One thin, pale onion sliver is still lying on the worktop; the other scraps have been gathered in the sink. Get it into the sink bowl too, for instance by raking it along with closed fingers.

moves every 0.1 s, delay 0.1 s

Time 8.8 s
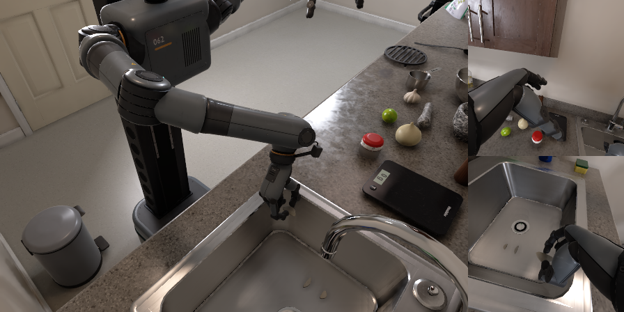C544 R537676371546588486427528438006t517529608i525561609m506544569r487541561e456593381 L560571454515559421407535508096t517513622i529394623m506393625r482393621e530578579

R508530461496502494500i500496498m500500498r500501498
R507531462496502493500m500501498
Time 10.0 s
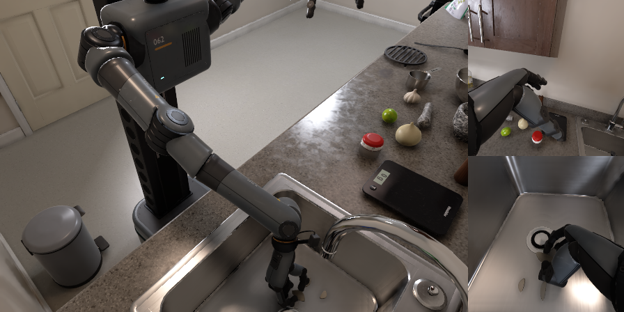C544 R541709335556579477428533438007t517529608i525560609m506545566r487542558e462619391 L560571454515559421407535508096t517513622i529394623m506393625r482393621e530578579

Rm500499502r500500501
Rt501502499i500498499
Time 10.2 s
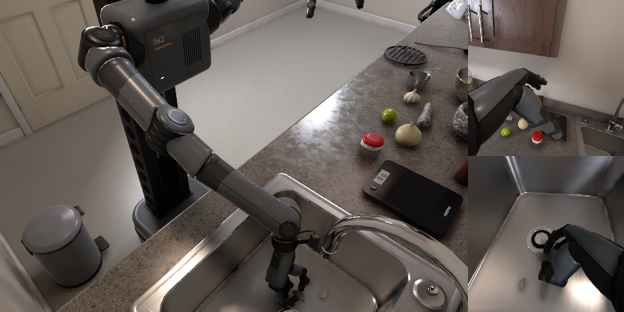C544 R541708335556579476428533438006t517529608i525560609m506544566r487542559e462619391 L560571454515559421407535508096t517513622i529394623m506393625r482393621e530578579

Rt500501500i500499500m500501500
Rt500499500i500501500m500501498r500500499
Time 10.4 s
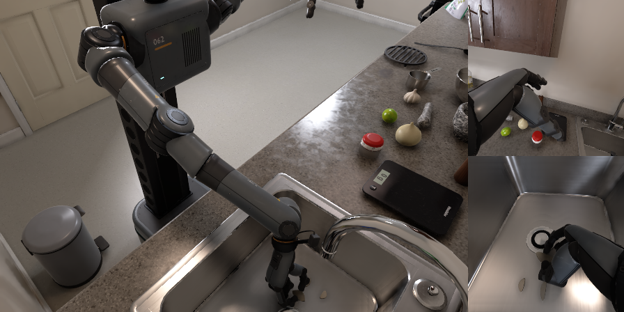C544 R541708335556579476428533438006t517529608i525560609m506544567r487542559e462619391 L560571454515559421407535508096t517513622i529394623m506393625r482393621e530578579

Ri500502500r500500499
Rt500497500i500503500m500500499
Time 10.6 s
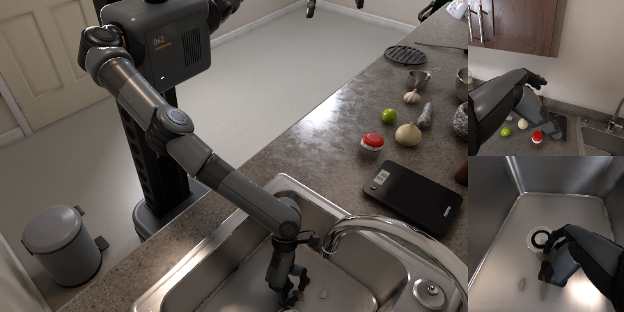C544 R541708335556579476428533438007t517529608i525561609m506545566r487542559e462619391 L560571454515559421407535508096t517513622i529394623m506393625r482393621e530578579

Rt500494501i501507500m500499503r500499503
Rt500493501i501508500m500500505r500499505
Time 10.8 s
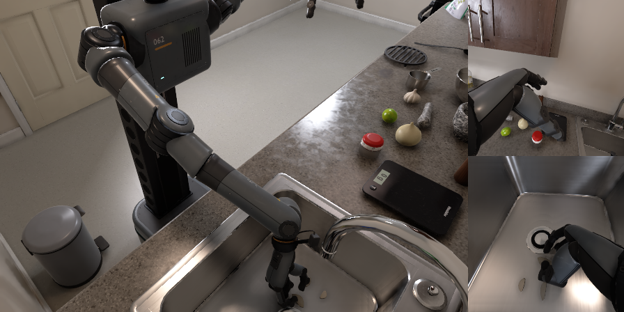C544 R541708335556579476428533438010t517528608i525563609m506545565r487542558e462619391 L560571454515559421407535508096t517513622i529394623m506393625r482393621e530578579

Rt500495500m500499507r500499506
Rt500498499m500500506r500499505
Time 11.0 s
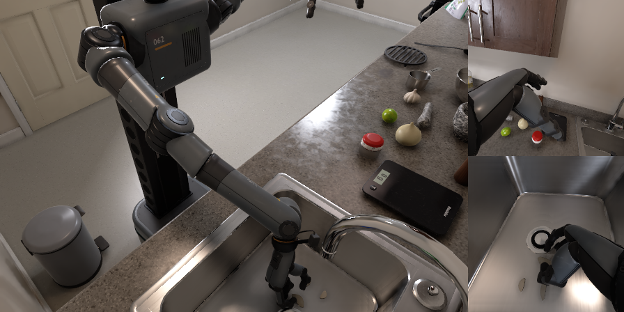C544 R541708335556579476428533438017t517523609i526568609m506544569r487541562e462619391 L560571454515559421407535508096t517513622i529394623m506393625r482393621e530578579

hold
R500499500t500498499i500503500m500500502r500500502
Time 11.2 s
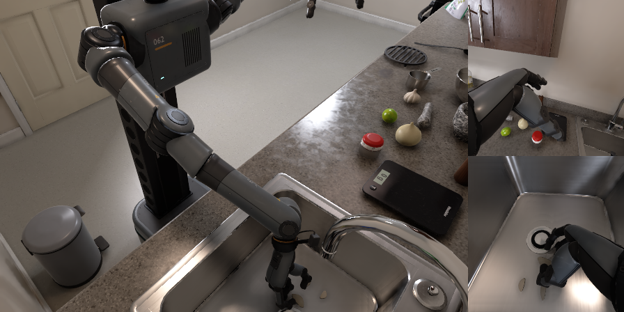C544 R541708335556579476428533438018t517522608i526570609m506544573r487540565e462619391 L560571454515559421407535508096t517513622i529394623m506393625r482393621e530578579

R500490501t500492500i501508500m500500501
R499480501t500487508i501513508m500500501
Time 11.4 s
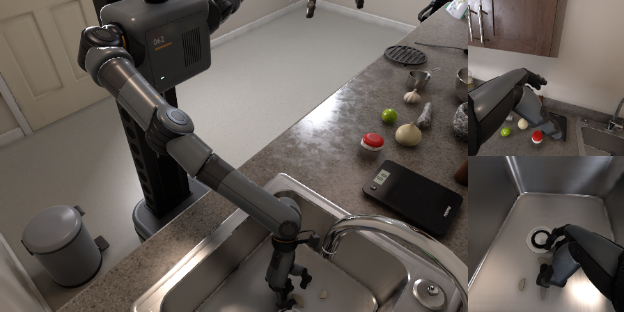C544 R541708335556579476428533438020t517521607i526572609m506544574r487540566e462618390 L560571454515559421407535508096t517513622i529394623m506393625r482393621e530578579

R497471502t500485513i501516515
R496464503t499483514i501517514
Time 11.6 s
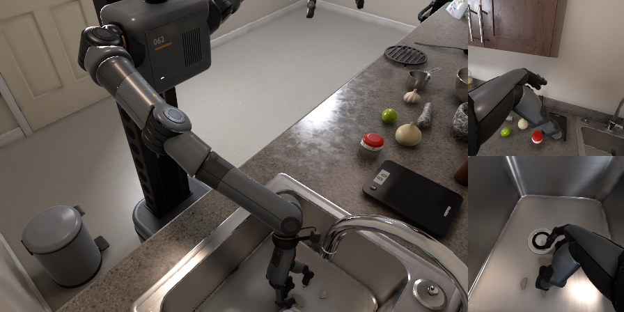C544 R541703335556579476428533438033t517513612i527581614m506544575r487540566e459613386 L561572454515559421407535508096t517513622i529394623m506393625r482393621e530578579

R496459503t500488508
R495456504i500506502
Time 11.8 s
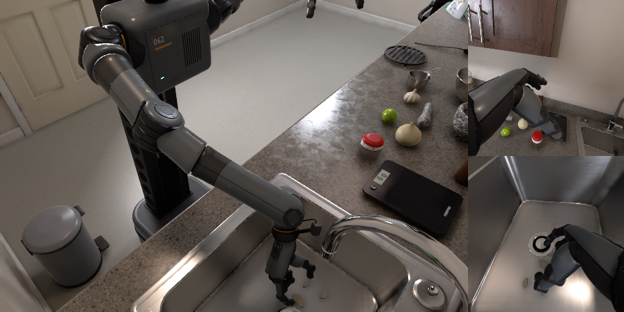C544 R540694336557579476428533438050t517502622i528592624m506544575r487540566e456606382 L560571454515559421407535508096t517513622i529394623m506393625r482393621e530578579

R494454505
R494453506t500498501
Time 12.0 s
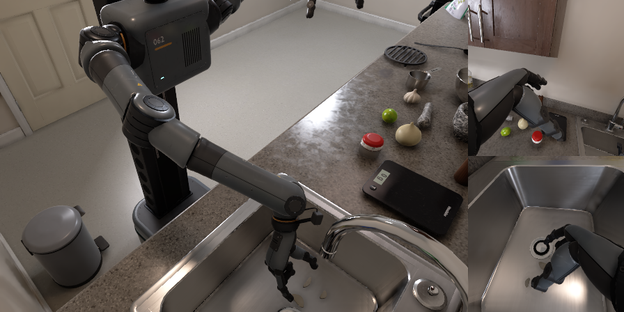C544 R539684337557579476428533438054t517499623i528595625m506544575r487540566e452599378 L560571454515559421407535508096t517513622i529394623m506393625r482393621e530578579

R493453507
R492455507t500499500
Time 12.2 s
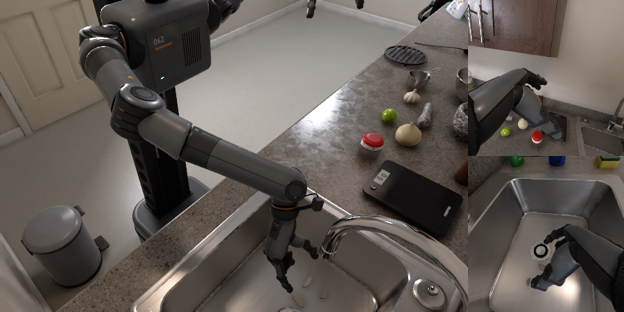C544 R538674338557579476428533438056t517497624i528596625m506544575r487540566e449592376 L560571454515559421407535508096t517513622i529394623m506393625r482393621e530578579

R491456507
R490458508
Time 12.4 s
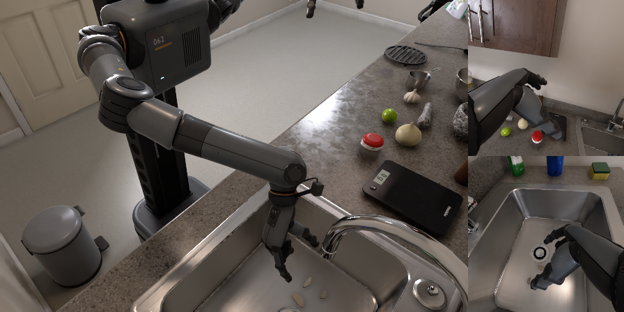C544 R536664340557579476428533438056t517497624i528596625m506544575r487540566e445586375 L560571454515559421407535508096t517513622i529394623m506393625r482393621e530578579

R490463509
R491468508
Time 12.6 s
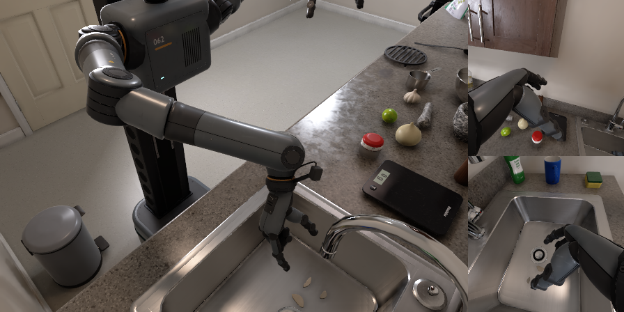C544 R533655341557579476428533438056t517497623i528596625m506544575r487540566e441582374 L560571454515559421407535508096t517513622i529394623m506393625r482393621e530578579

R492474507
R493481506
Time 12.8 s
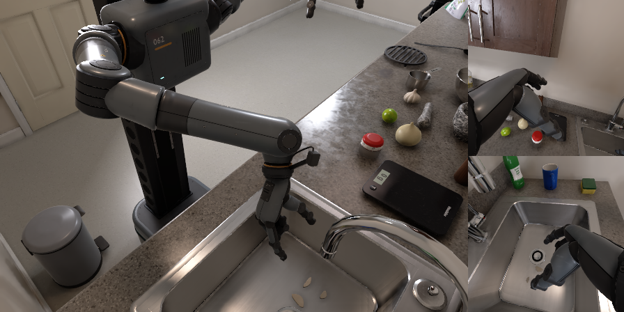C544 R531649343557579476428533438056t517497623i528596625m506544575r487540566e438578374 L560571454515559421407535508096t517513622i529394623m506393625r482393621e530578579

R496489503
R499497501
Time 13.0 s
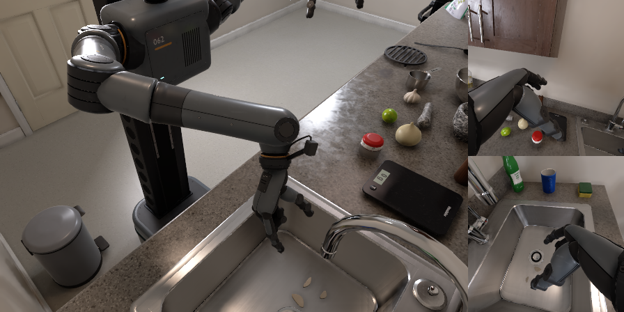C544 R530645345557579476428533438056t517497623i528596625m506544575r487540566e437577374 L560571454515559421407535508096t517513622i529394623m506393625r482393621e530578579

hold
hold
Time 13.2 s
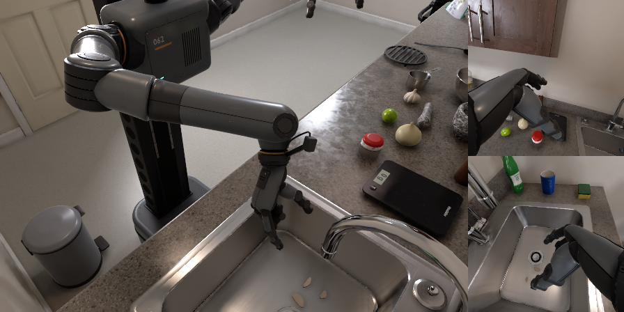C544 R530645345556579476428533438056t517497623i528596625m506544575r487540566e437577374 L560571454515559421407535508096t517513622i529394623m506393625r482393621e530578579

hold
hold
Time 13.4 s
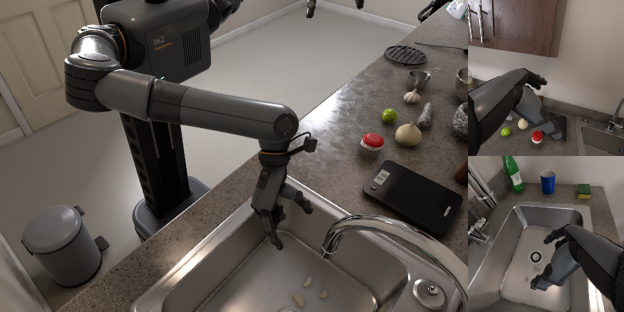C544 R530645344556579476428533438056t517497623i528596625m506544575r487540566e437577374 L560571454515559421407535508096t517513622i529394623m506393625r482393621e530578579

hold
hold
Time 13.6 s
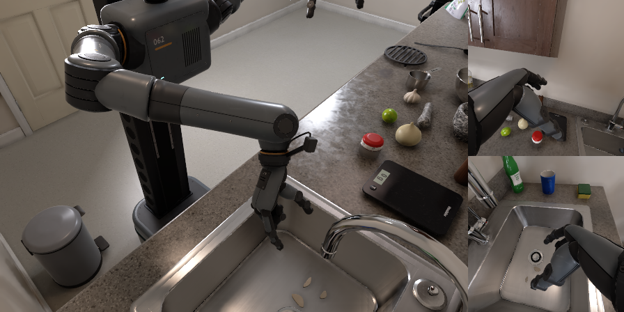C544 R530645345556579476428533438056t517497623i528596625m506544575r487540566e437577374 L560571454515559421407535508096t517513622i529394623m506393625r482393621e530578579

hold
hold
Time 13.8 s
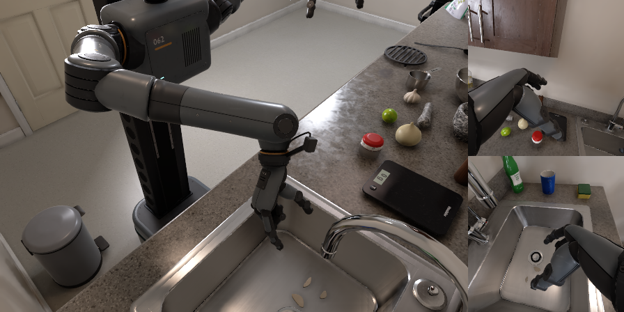C544 R530645344556579476428533438056t517497623i528596625m506544575r487540566e437577374 L560571454515559421407535508096t517513622i529394623m506393625r482393621e530578579

hold
hold
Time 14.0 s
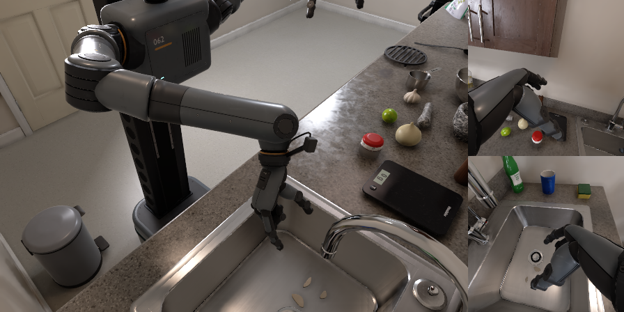C544 R530645344556579476428533438056t517497623i528596625m506544575r487540566e437577374 L560571454515559421407535508096t517513622i529394623m506393625r482393621e530578579

done
